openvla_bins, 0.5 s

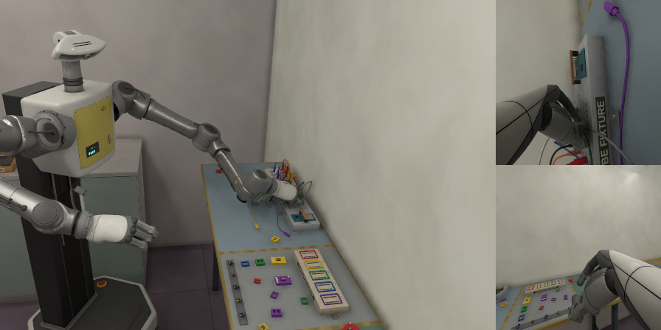R -254 184 1037, 53 43 73, 83 -11 -54, 8, tips 17 33 122, 19 68 124, 7 46 80, -11 44 71. L 187 150 1721, 28 27 92, -93 -17 33, 0, tips 18 -41 122, 19 -61 123, 7 -49 67, -11 -47 60. Base. Camera 901, 5 -90 -42

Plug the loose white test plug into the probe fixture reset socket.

128 128 128 128 128 128 20 128 128 128 128 128 128 128 128 128 128 128 128 126 126 123 128 128 128 16 126 150 136 124 106 138 127 129 137 128 131 137 128 128 128
